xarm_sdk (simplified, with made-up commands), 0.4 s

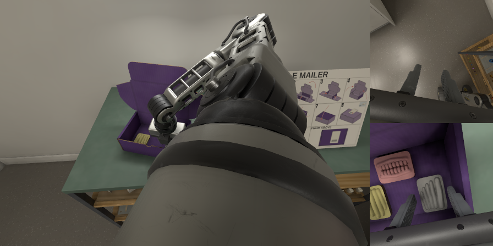R 243 -382 45, 3 -20 -98, -99 -14 0, 60. L 506 323 142, 26 -8 -96, -28 -96 1, 40. Base. Head -69 46. Camera 69 -75 511, 25 -65 -72, -93 -36 0
right.set_servo_cartesian([243.4, -381.9, 44.9, -179.8, -11.8, -81.8])
right.set_gripper_position(467)
left.set_servo_cartesian([506.2, 322.9, 142.0, 179.6, -15.8, -16.3])
left.set_gripper_position(309)
base.move(0.0, 0.0, 0.0)
head.move(-68.9, 45.8)

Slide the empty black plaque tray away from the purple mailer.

right.set_servo_cartesian([247.2, -386.3, 103.8, -180.1, -2.4, -81.7])
left.set_servo_cartesian([506.1, 323.0, 141.8, 179.6, -15.8, -16.3])
head.move(-68.8, 45.8)
